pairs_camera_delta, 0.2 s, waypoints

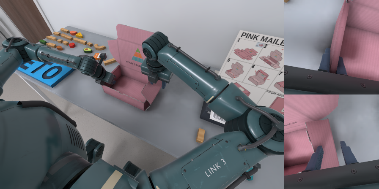R 68 -47 549, 14 43 89, 87 38 -32, 43. L -166 -73 714, 24 19 95, 88 37 -30, 9. Base. Camera 1303, -1 -61 -80

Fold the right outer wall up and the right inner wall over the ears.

R: position x=-16 y=-1 z=+15 rotation rx=+2.6 ry=+0.9 rz=-0.7 grip=+16 | L: position x=+0 y=+2 z=+7 rotation rx=+1.8 ry=+0.7 rz=-0.2 grip=-9 | base forward=+0 left=+0 turn_left=+0.0
